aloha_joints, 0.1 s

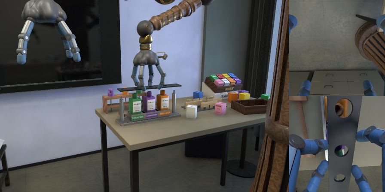R joints 56 68 -122 103 64 -67 -39, 540 -240 176, -7 5 -100, -13 99 5, 72, tips 0 -35 177, 62 1 178, 2 57 178, -36 -1 178. L joints -50 57 86 104 -58 -100 48, 651 265 360, 0 0 -100, 13 -99 0, 195, tips 0 110 179, 110 0 179, 0 -110 179, -110 0 179. Torso joints 653. Base. Camera -4 834 418, 45 -86 -24, -89 -46 0
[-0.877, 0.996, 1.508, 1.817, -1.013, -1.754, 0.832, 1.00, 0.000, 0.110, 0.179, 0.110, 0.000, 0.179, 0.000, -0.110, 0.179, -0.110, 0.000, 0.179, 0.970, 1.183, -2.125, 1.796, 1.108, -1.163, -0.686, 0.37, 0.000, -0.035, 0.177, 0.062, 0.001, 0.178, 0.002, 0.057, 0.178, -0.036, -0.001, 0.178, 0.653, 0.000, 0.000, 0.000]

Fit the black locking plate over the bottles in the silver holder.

[-0.878, 0.995, 1.509, 1.817, -1.012, -1.753, 0.833, 1.00, 0.000, 0.110, 0.179, 0.110, 0.000, 0.179, 0.000, -0.110, 0.179, -0.110, 0.000, 0.179, 0.966, 1.171, -2.132, 1.779, 1.104, -1.154, -0.693, 0.29, 0.000, -0.026, 0.173, 0.049, -0.004, 0.176, -0.004, 0.040, 0.174, -0.022, 0.005, 0.171, 0.654, 0.000, 0.000, 0.000]
